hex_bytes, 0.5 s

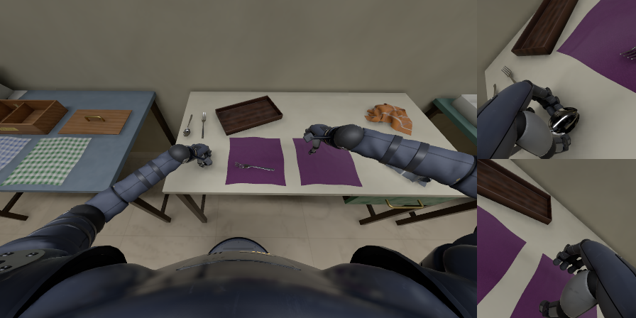R 296 529 414, 0 100 9, 0 -9 100, 60, tips 15 9 124, 21 85 126, 4 84 125, -12 85 122, -27 84 111. L -164 665 417, 1 100 0, -32 0 -95, 37, tips 15 -20 124, 24 -72 126, 7 -72 125, -10 -40 66, -21 -39 59. Base. Head 0 57. Camera 1523, 0 84 54, 100 0 0

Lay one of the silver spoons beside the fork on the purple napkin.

8008008008008008005F0800800800800800800800800800800800800800800800800800800800800800C8E8027BA801801874802800867800800800800800800800800800800800800
